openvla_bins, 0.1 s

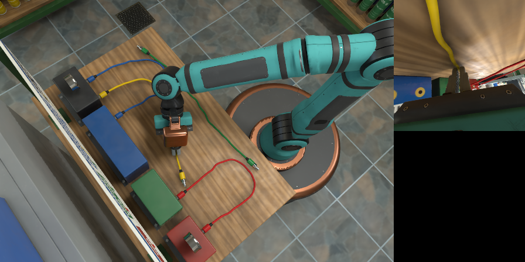R -66 63 1004, 5 90 44, 98 -12 13, 5. Camera 990, 8 -32 -94

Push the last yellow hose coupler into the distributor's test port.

128 128 128 128 128 128 48
